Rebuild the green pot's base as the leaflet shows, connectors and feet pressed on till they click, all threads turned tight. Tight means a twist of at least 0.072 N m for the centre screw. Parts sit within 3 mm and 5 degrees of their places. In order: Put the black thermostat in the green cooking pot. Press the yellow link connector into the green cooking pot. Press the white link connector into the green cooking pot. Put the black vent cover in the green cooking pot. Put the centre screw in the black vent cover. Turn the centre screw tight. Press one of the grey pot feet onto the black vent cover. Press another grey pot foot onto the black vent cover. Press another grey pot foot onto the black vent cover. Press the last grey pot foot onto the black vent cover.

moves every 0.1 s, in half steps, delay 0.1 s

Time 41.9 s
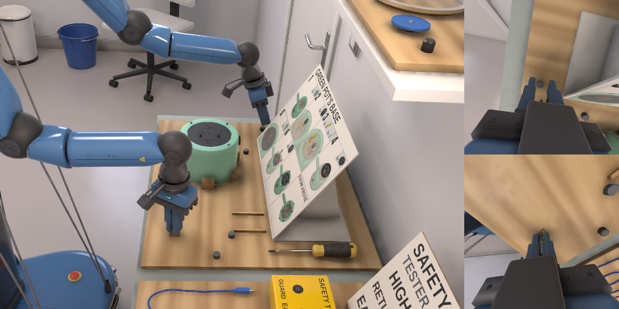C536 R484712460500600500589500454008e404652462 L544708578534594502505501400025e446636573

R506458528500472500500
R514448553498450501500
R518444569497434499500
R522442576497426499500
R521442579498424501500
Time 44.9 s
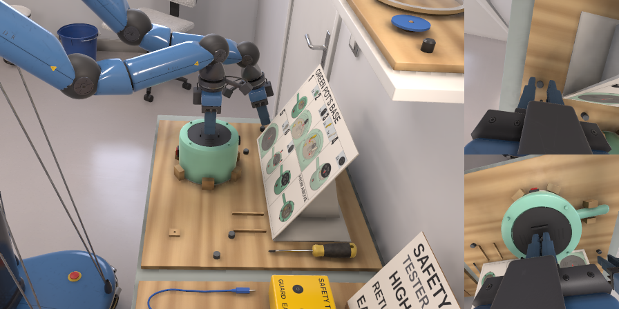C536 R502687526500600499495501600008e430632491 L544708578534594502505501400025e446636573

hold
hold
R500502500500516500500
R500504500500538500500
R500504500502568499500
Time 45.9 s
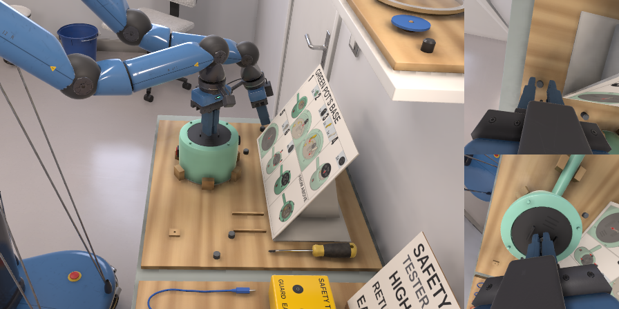C536 R501687526500600500587500549008e430632491 L544708578534594502505501400025e446636573

R501504502500612500500
R501504502502612499500
R501504502502610499500
R500502500501610502500
R500502500501612502500
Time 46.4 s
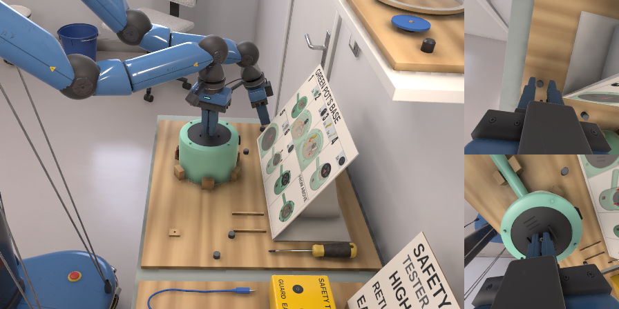C536 R501687526500600500586500449008e430632491 L544708578534594502505501400025e446636573

R500502500502612499500
R500502500502610499500
R500502500501610502500
R500502500501610502500
R500502500500612500500
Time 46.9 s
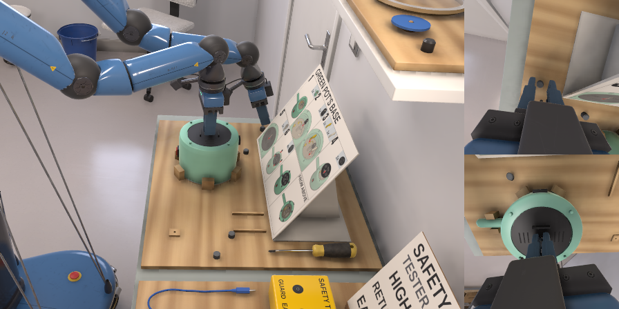C536 R501687526500600500488500401008e430632491 L544708578534594502505501400025e446636573

R500502500500610500500
R502502499502610499500
R502502499502610499500
R502502499500610500500
R500502500500610500500
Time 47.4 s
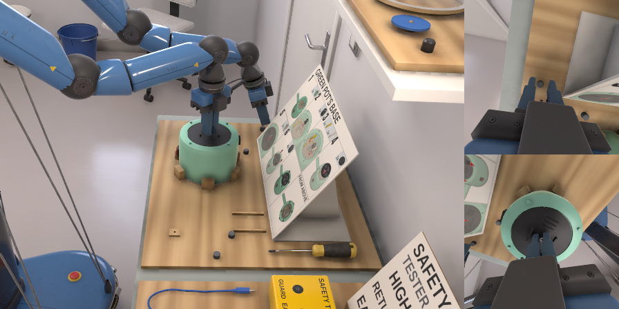C536 R501687527500600500408500460008e430632491 L544708578534594502505501400025e446636573

R500502500500610500500
R499502498500610500500
R499502498500610500500
R499502498500610500500
R499502498500602500510
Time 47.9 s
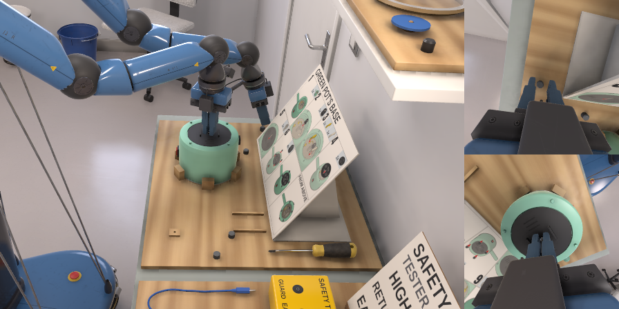C536 R502687527500600500414500551008e430632491 L544708578534594502505501400025e446636573

R499502498500564500505
R499502498500522500500
hold
R500498500500498500500
R500490500500484500500
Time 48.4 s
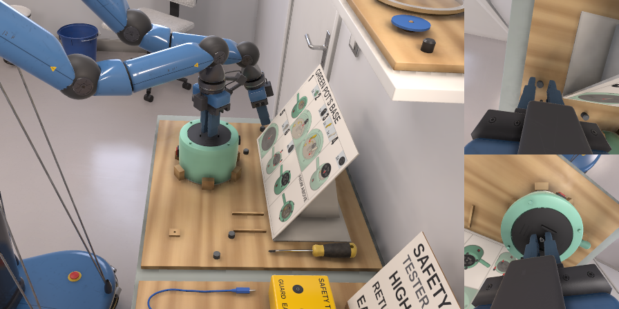C536 R502687526500600500430500572013e430632491 L544708578534594502505501400025e446636573

R500484500500464500500
R500488500500432500500
R498494501500404500500
R498498501500392500500
R500500500500390500500
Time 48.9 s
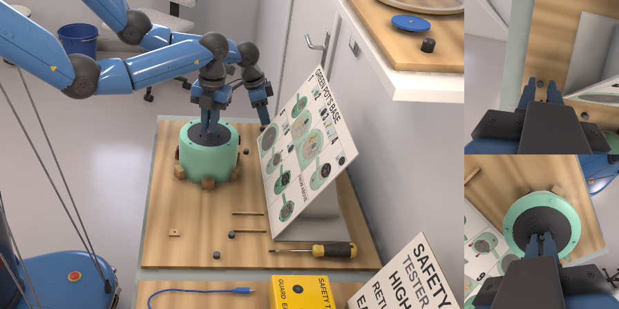C536 R501685526500600500401500512013e430632491 L544708578534594502505501400025e446636573

R500500500500390500500
R500500500500390500500
R500500500500390500500
R500498500500390500500
R499498498499390498500
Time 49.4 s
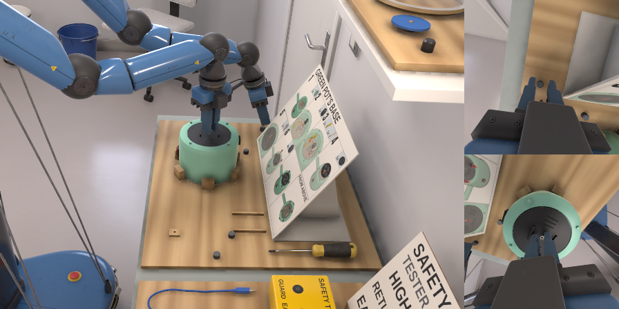C536 R502685526500600500440500420013e430632491 L544708578534594502505501400025e446636573

R497500499499390498500
R498500501498390501500
R500500500498390501500
R500500500500390500500
R500500500500390500500
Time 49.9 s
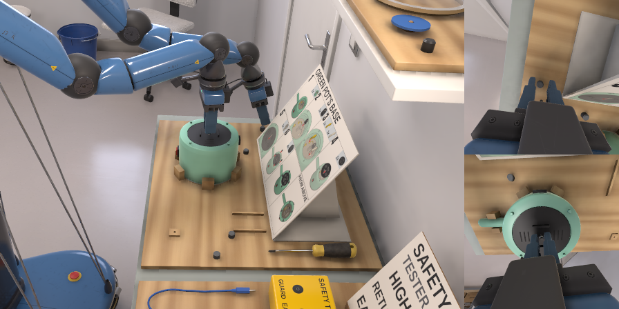C536 R502685526500600500548500412013e430632491 L544708578534594502505501400025e446636573

R500498500500390500500
R500498500499390498500
R500498500499390498500
R498500501500390500500
R498500501500390500500
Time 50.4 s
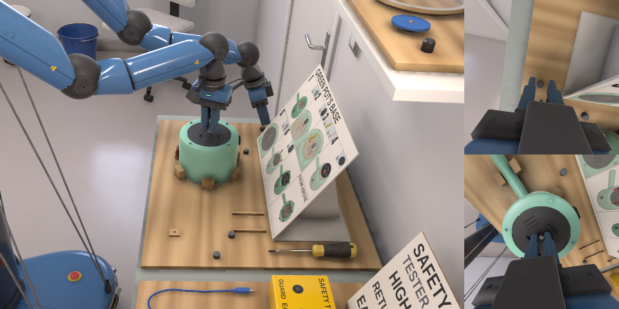C536 R502685526500600500600500498013e430632491 L544708578534594502505501400025e446636573

R499500498500390500500
R499500498499390498500
R500498500499392498500
R498498501500390500500
R498500501498390501500
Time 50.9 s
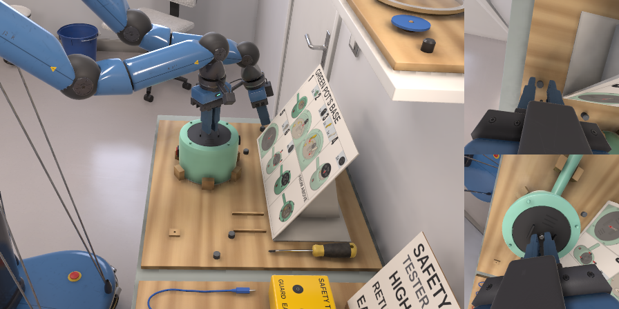C536 R501685526500600500552500585013e430632491 L544708578534594502505501400025e446636573

R500500500499390498500
R500498500500398500500
R500500500500436500500
R500500500
hold
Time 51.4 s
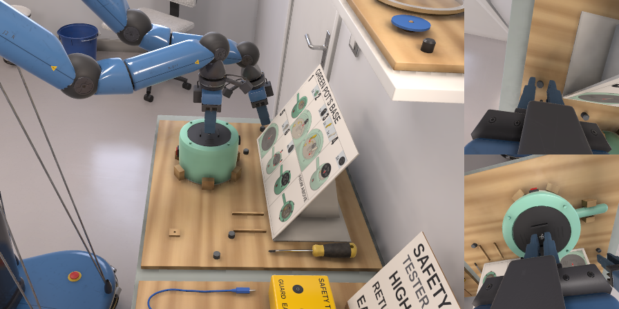C536 R502685526500600500495500600013e430632491 L544708578534594502505501400025e446636573

hold
R499508498500500500500
R499514498500500500488
R498510501
hold
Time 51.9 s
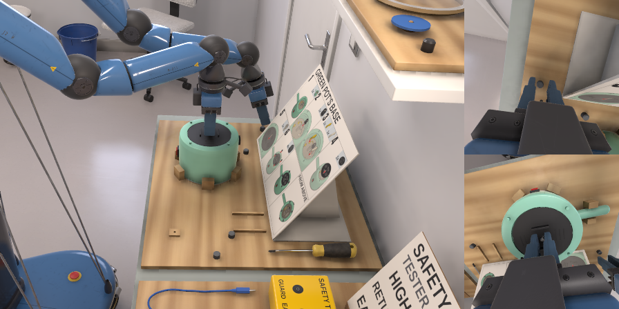C536 R501687526500600500495500600013e430632491 L544708578534594502505501400025e446636573

R500500500
hold
hold
R500500500500502500500
R500500500500516500500
R500502500500536500500
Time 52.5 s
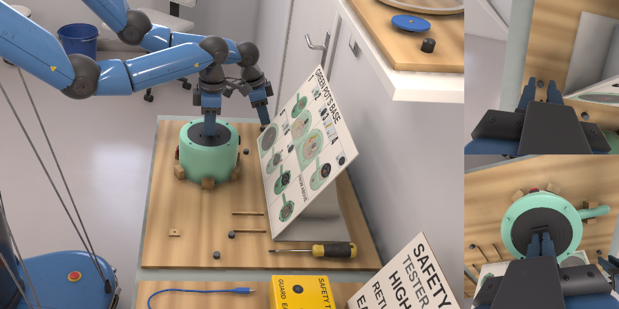C536 R501687526500600500500500600008e430632491 L544708578534594502505501400025e446636573

R500502500500568500500
R500502500500596500500
R500502500500608500500
R500502500500610500500
R499502498500610500500
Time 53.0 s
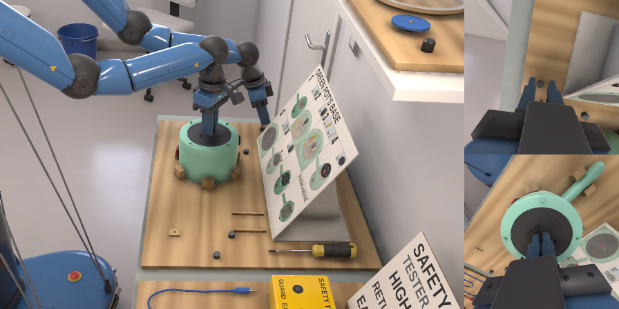C536 R501687526500600500576500565008e430632491 L544708578534594502505501400025e446636573

R499502498500610500500
R499502498500610500500
R499502498502610499500
R499502498502610499500
R499500498501610502500
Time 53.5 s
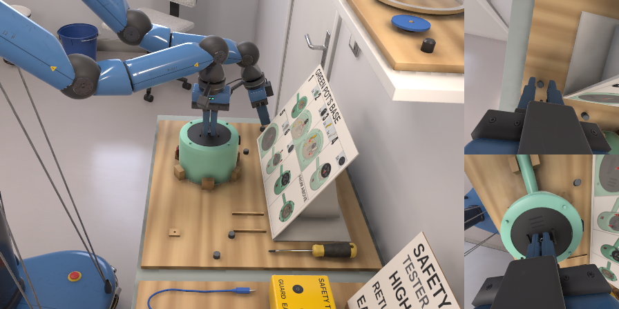C536 R502687526501600500594499467008e429633491 L544708578534594502505501400025e446636573

R499500498501610502500
R500500500501610502500
R500500500500610500500
R500500500500610500500
R500500500500610500500
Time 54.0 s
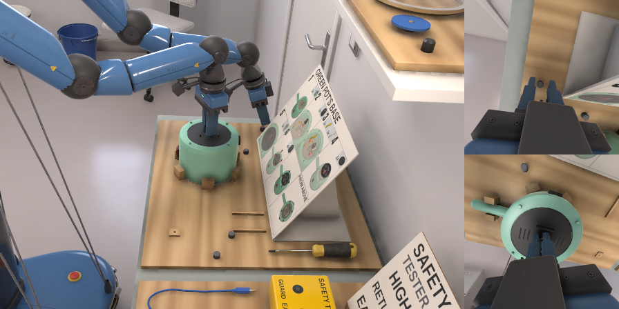C536 R501687526500600500529500404008e430632491 L544708578534594502505501400025e446636573

R500500500500610500500
R500500500502610499500
R500500500502610499500
R500500500502610499500
R500500500500610500500
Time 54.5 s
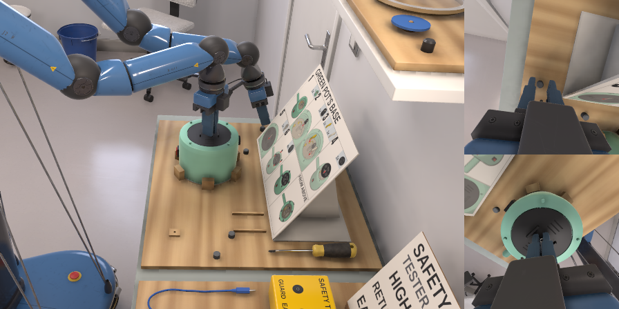C536 R501687526500600500425500434008e429632491 L544708578534594502505501400025e446636573

R500500500501610502500
R500500500502610499500
R500500500502610499500
R500500500500610500500
R500500500500610500500
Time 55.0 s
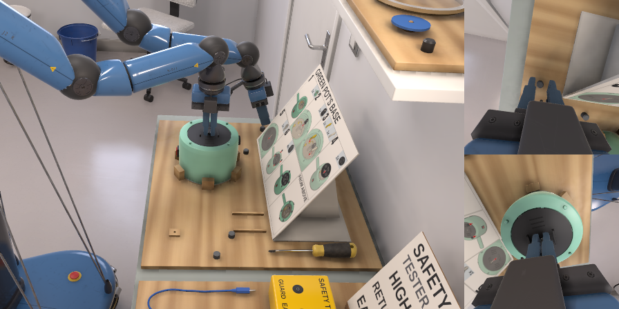C536 R501687526500600500405500532008e430632491 L544708578534594502505501400025e446636573

R500500500500602500510
R500500500500564500505
R500500500500522500500
hold
R500498500500498500500
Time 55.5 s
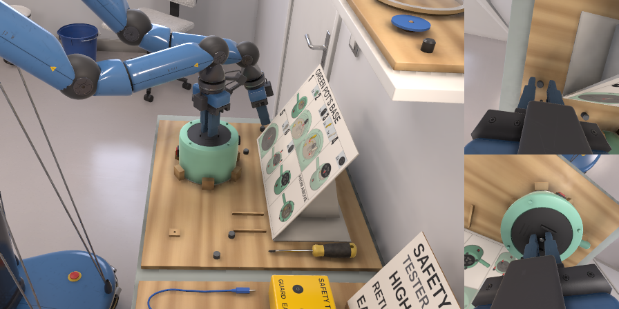C536 R501688526500600500432500573013e430632491 L544708578534594502505501400025e446636573

R500490500500484500500
R500484500500464500500
R498488501500432500500
R498496501500404500500
R500500500500392500500
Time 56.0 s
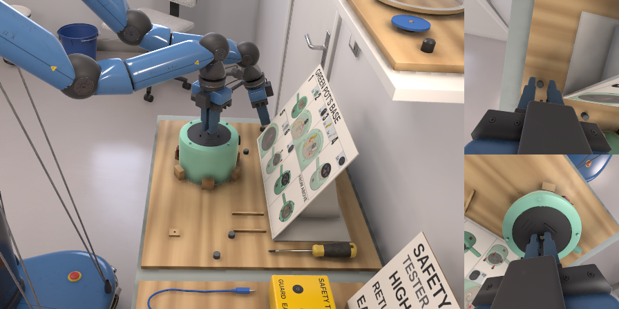C536 R501685526500600500409500542013e430632491 L544708578534594502505501400025e446636573

R500500500500390500500
R499498498500390500500
R499498498500390500500
R500500500499390498500
R498500501499388498500
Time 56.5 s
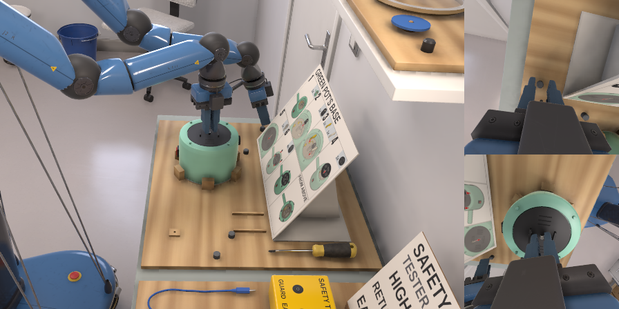C536 R502685526500600500418500443013e430632491 L544708578534594502505501400025e446636573

R498500501500390500500
R500500500498390501500
R500498500498390501500
R500498500500390500500
R500500500500390500500
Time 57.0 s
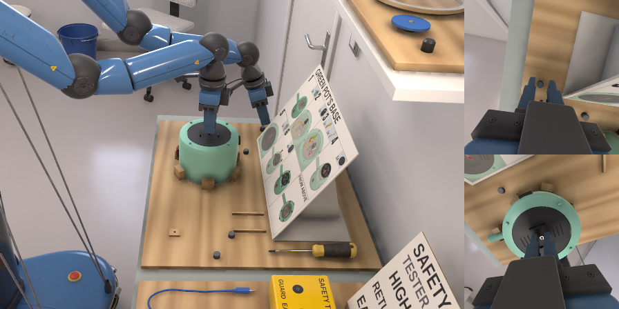C536 R501685526500600500508500400013e430632491 L544708578534594502505501400025e446636573

R499500498500390500500
R498498501500390500500
R498498501499390498500
R500500500499390498500
R500500500500390500500
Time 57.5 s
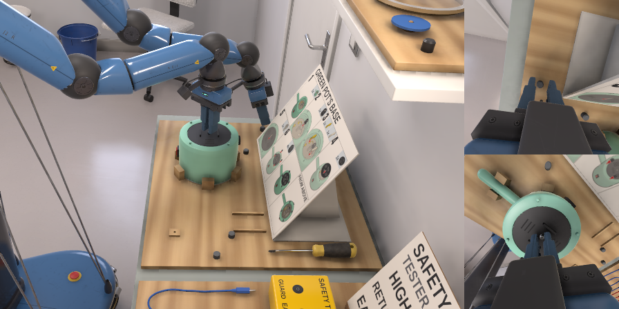C536 R501685526500600500594500467013e430632491 L544708578534594502505501400025e446636573

R500500500500390500500
R499500498500390500500
R499500498499392498500
R500498500499392498500
R498498501500390500500
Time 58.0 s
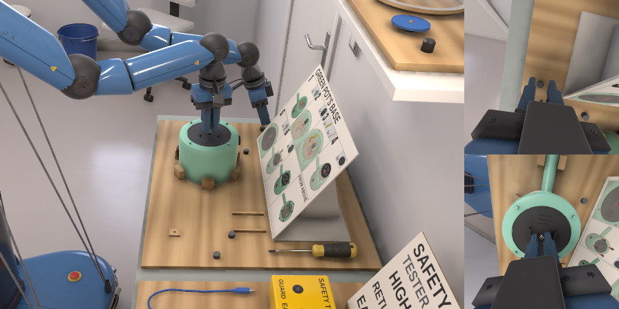C536 R502685526500600500576500565013e430632491 L544708578534594502505501400025e446636573

R498498501500390500500
R500500500499390498500
R500500500499396498500
R500500500500436500500
R500500500500478500500
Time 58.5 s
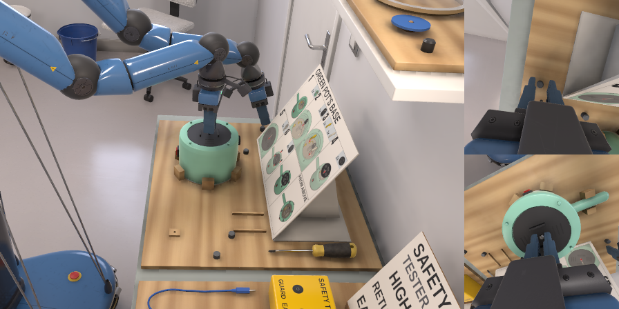C536 R502685526500600500497500600013e430632491 L544708578534594502505501400025e446636573

hold
hold
R497508499
R497514499500500500488
R497512499
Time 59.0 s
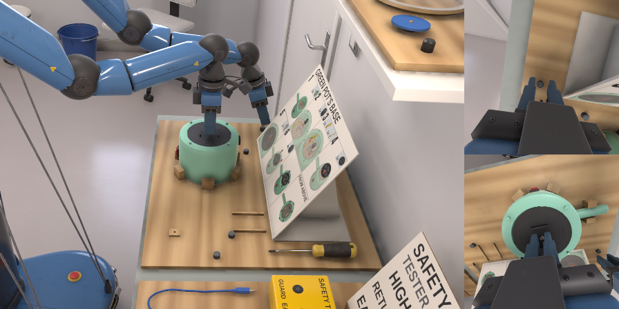C536 R501687526500600500495500600013e429633491 L544708578534594502505501400025e446636573

hold
hold
hold
hold
R500500500500504500500
R500500500500516500500
